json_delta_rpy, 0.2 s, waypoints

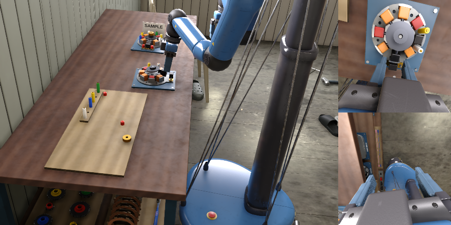R 178 -493 108, 0 0 -100, -94 -33 0, 94. L 381 -128 73, 13 3 -99, 16 -99 0, 38. Base. Camera 111 1288 783, 14 -82 -55, -98 -21 5

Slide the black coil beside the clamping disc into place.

{"right": {"position": {"x": -0.3, "y": 0.2, "z": 0.5}, "rotation": {"roll": 0.0, "pitch": 0.0, "yaw": 0.5}}, "left": {"position": {"x": -2.5, "y": -0.6, "z": -13.5}, "rotation": {"roll": 0.0, "pitch": -0.2, "yaw": -0.1}}, "base": {"forward": -0.3, "left": 0.1, "turn_left": 0.0}}
